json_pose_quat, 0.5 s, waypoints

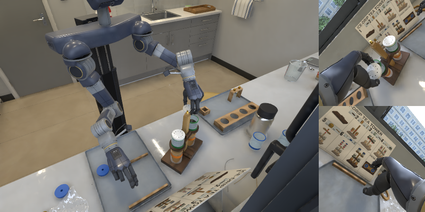R 542 -359 119, 41 -11 -91, 88 -23 42, 72, tips 15 3 125, 24 90 125, 7 91 125, -10 40 66, -21 39 59. L 557 33 245, -1 0 -100, -90 44 1, 52, tips 15 -11 125, 24 -78 125, 6 -78 125, -11 -43 56, -22 -42 51. Base. Camera 872 -546 800, -51 58 -64, 76 65 -1
{"right": {"position": [0.542, -0.359, 0.119], "rotation": [0.172, 0.772, 0.598, 0.131], "gripper": 0.072, "thumb": [0.015, 0.003, 0.125], "index": [0.024, 0.090, 0.125], "middle": [0.007, 0.091, 0.125], "ring": [-0.010, 0.040, 0.066], "little": [-0.021, 0.039, 0.059]}, "left": {"position": [0.557, 0.033, 0.245], "rotation": [0.005, 0.528, -0.850, -0.003], "gripper": 0.052, "thumb": [0.015, -0.011, 0.125], "index": [0.024, -0.078, 0.125], "middle": [0.006, -0.078, 0.125], "ring": [-0.011, -0.043, 0.056], "little": [-0.022, -0.042, 0.051]}, "base": [0.000, 0.000, 0.000]}

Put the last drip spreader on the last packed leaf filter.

{"right": {"position": [0.542, -0.360, 0.118], "rotation": [0.171, 0.770, 0.601, 0.132], "gripper": 0.073}, "left": {"position": [0.589, 0.020, 0.231], "rotation": [-0.001, 0.531, -0.847, -0.002], "gripper": 0.038, "thumb": [0.016, -0.030, 0.123], "index": [0.023, -0.069, 0.124], "middle": [0.006, -0.069, 0.123], "ring": [-0.011, -0.044, 0.055], "little": [-0.021, -0.041, 0.051]}}
